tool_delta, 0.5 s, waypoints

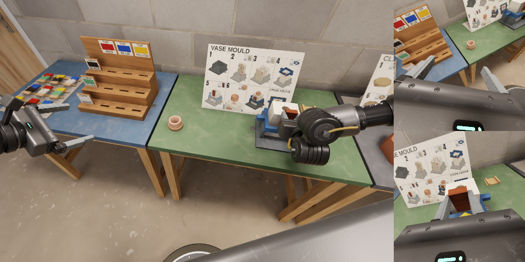R 345 478 463, 18 29 94, 98 1 -19, 39. L -336 373 334, 45 51 73, 66 36 -66, 110. Base. Camera 651, 0 77 63, 100 0 0

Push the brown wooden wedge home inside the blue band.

R488501510500500499461 L500500500 B500500500
